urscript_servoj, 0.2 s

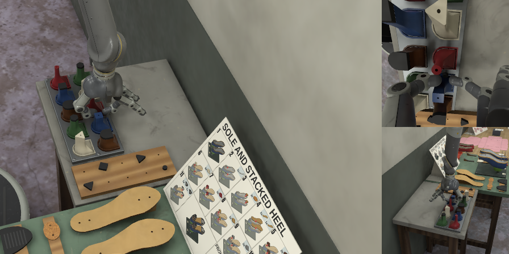R joints -8 66 -19 101 43 30 -67, 545 -66 42, -5 4 -100, 98 17 -5, 15, tips 0 -20 158, 30 122 159, 0 18 160, -30 124 157. Torso joints 962. Base. Camera 401 -1342 1437, 22 64 -74, 97 -20 12
servoj([-0.1355, 1.1487, -0.3395, 1.7692, 0.7463, 0.5286, -1.1619])
rq_move(230)
set_thumb([0.000, -0.020, 0.158])
set_index([0.030, 0.122, 0.159])
set_middle([0.000, 0.018, 0.160])
set_ring([-0.030, 0.124, 0.157])
set_torso([0.962])
set_base([0.000, 0.000, 0.0000])

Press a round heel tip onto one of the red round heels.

servoj([-0.1251, 1.1675, -0.3259, 1.7595, 0.7577, 0.5112, -1.1647])
set_index([0.030, 0.126, 0.156])
